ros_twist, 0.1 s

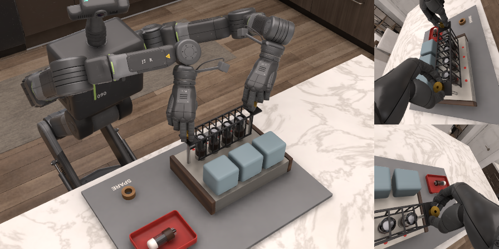R 528 -11 186, 0 0 -100, 70 -71 0, 17, tips 14 31 124, 24 63 125, 6 62 125, -10 41 57, -21 40 52. L 551 218 186, 0 0 -100, -35 94 0, 16, tips 16 -31 124, 24 -62 125, 5 -63 125, -9 -41 57, -21 -40 52. Base. Camera 1252 -612 1076, -57 47 -67, 64 77 -1

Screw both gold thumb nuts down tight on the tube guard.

right_twist: {linear: {x: 0.000, y: -0.008, z: 0.007}, angular: {x: -0.01, y: 0.02, z: -0.44}}
right_gripper: {position: 0.003}
right_thumb: {thumb_x: -0.010, thumb_y: -0.100, thumb_z: 0.040}
right_index: {index_x: 0.010, index_y: 0.050, index_z: 0.010}
right_middle: {middle_x: 0.000, middle_y: 0.050, middle_z: 0.020}
right_ring: {ring_x: 0.008, ring_y: -0.007, ring_z: 0.023}
right_little: {little_x: 0.000, little_y: 0.000, little_z: 0.000}
left_twist: {linear: {x: 0.005, y: 0.005, z: -0.002}, angular: {x: 0.04, y: -0.06, z: -0.43}}
left_gripper: {position: 0.002}
left_thumb: {thumb_x: 0.002, thumb_y: 0.099, thumb_z: 0.039}
left_index: {index_x: 0.010, index_y: -0.042, index_z: 0.011}
left_middle: {middle_x: 0.000, middle_y: -0.050, middle_z: 0.020}
left_ring: {ring_x: 0.000, ring_y: 0.000, ring_z: 0.000}
left_little: {little_x: 0.000, little_y: 0.000, little_z: 0.000}
cmd_vel: {linear: {x: 0.000, y: 0.000}, angular: {z: 0.00}}
